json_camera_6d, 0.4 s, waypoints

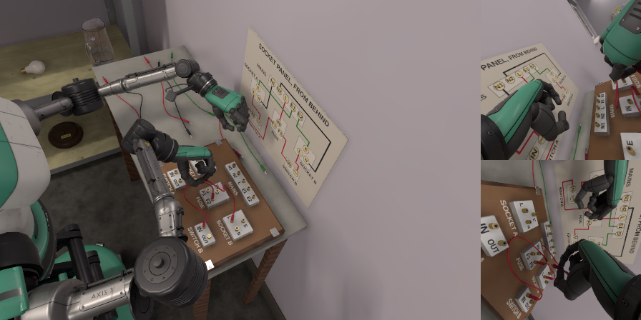R -88 60 882, 37 85 37, 71 -52 49, 0, tips 18 37 106, 20 54 108, 6 45 62, -10 42 56, -22 42 51. L -8 -80 959, 36 77 53, -73 -12 67, 5, tips 18 -32 106, 18 -62 108, 6 -43 74, -10 -40 66, -21 -39 60. Base. Camera 900, 10 -57 -82
{"right": {"position": [-0.088, 0.060, 0.882], "rotation": [-0.606, -0.086, 0.791, 0.706, -0.515, 0.485], "gripper": 0.000, "thumb": [0.018, 0.037, 0.106], "index": [0.020, 0.054, 0.108], "middle": [0.006, 0.045, 0.062], "ring": [-0.010, 0.042, 0.056], "little": [-0.022, 0.042, 0.051]}, "left": {"position": [-0.008, -0.080, 0.959], "rotation": [-0.582, 0.627, -0.518, -0.729, -0.120, 0.674], "gripper": 0.005, "thumb": [0.018, -0.032, 0.106], "index": [0.018, -0.062, 0.108], "middle": [0.006, -0.043, 0.074], "ring": [-0.010, -0.040, 0.066], "little": [-0.021, -0.039, 0.060]}, "base": [0.000, 0.000, 0.000]}

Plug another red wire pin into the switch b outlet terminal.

{"right": {"position": [-0.064, 0.141, 0.834], "rotation": [-0.468, 0.013, 0.884, 0.789, -0.444, 0.425], "gripper": 0.000, "thumb": [0.019, 0.043, 0.103], "index": [0.020, 0.048, 0.105], "middle": [0.006, 0.045, 0.062], "ring": [-0.010, 0.042, 0.057], "little": [-0.021, 0.041, 0.051]}, "left": {"position": [-0.003, -0.076, 0.956], "rotation": [-0.588, 0.629, -0.509, -0.718, -0.115, 0.686], "gripper": 0.006, "thumb": [0.018, -0.032, 0.106], "index": [0.018, -0.062, 0.108], "middle": [0.006, -0.043, 0.074], "ring": [-0.010, -0.040, 0.066], "little": [-0.021, -0.039, 0.060]}, "base": [0.000, 0.000, 0.000]}
